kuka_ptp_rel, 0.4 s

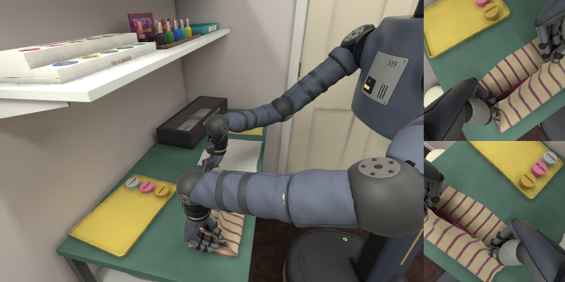R joints 47 -1 -46 64 37 -90 53, 542 55 498, -54 25 -80, 82 -5 -57, 0, tips 15 43 124, 21 52 126, 4 49 126, -13 47 122, -28 49 110. L joints 74 36 -96 65 94 -66 15, 561 226 495, -59 -2 -80, -78 27 57, 0, tips 14 -43 124, 24 -50 126, 4 -48 126, -12 -47 122, -27 -49 109. Torso joints 729. Base. Camera 524 623 1021, 8 -86 -50, -100 -6 -6

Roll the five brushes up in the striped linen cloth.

R: PTP_REL {A1 0.35, A2 -0.19, A3 0.10, A4 -0.74, A5 0.08, A6 0.18, A7 -0.31}
R: GRIP(37.5)
R: SET_thumb({thumb_x -2.0, thumb_y -46.9, thumb_z 8.7})
R: SET_index({index_x 0.7, index_y 37.5, index_z 5.5})
R: SET_middle({middle_x -0.8, middle_y 33.5, middle_z 3.9})
R: SET_ring({ring_x -1.5, ring_y 28.1, ring_z 1.1})
R: SET_little({little_x -1.2, little_y 28.5, little_z 0.1})
L: PTP_REL {A1 0.22, A2 -0.44, A3 0.22, A4 -0.79, A5 0.21, A6 -0.46, A7 -0.37}
L: GRIP(75.2)
L: SET_thumb({thumb_x -2.5, thumb_y 67.8, thumb_z 9.3})
L: SET_index({index_x 2.1, index_y -58.6, index_z 5.2})
L: SET_middle({middle_x -0.7, middle_y -55.8, middle_z 3.5})
L: SET_ring({ring_x -2.7, ring_y -50.1, ring_z 0.9})
L: SET_little({little_x -3.1, little_y -44.2, little_z -1.3})
